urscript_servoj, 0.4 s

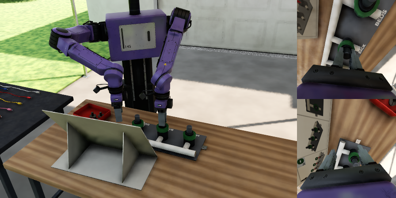R joints 104 33 62 90 -54 -83 -10, 540 -150 131, 0 0 -100, -100 7 0, 67. L joints 115 -9 23 68 -9 -54 116, 591 45 96, 7 -3 -100, -92 38 -7, 23. Torso joints 835. Base. Camera 1610 -125 799, -87 9 -49, 14 99 -6
servoj([1.8172, 0.5725, 1.0739, 1.5740, -0.9366, -1.4421, -0.1791]) # right
rq_move(73) # right
servoj([2.0095, -0.1564, 0.4026, 1.1854, -0.1642, -0.9420, 2.0176]) # left
rq_move(194) # left
set_torso([0.835])
set_base([0.000, 0.000, 0.0000])

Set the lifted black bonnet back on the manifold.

servoj([1.8159, 0.5709, 1.0743, 1.5709, -0.9357, -1.4425, -0.1805]) # right
servoj([1.9352, -0.1711, 0.4095, 1.0570, -0.1100, -1.0849, 2.0313]) # left
rq_move(224) # left
set_base([0.000, 0.000, -0.0003])
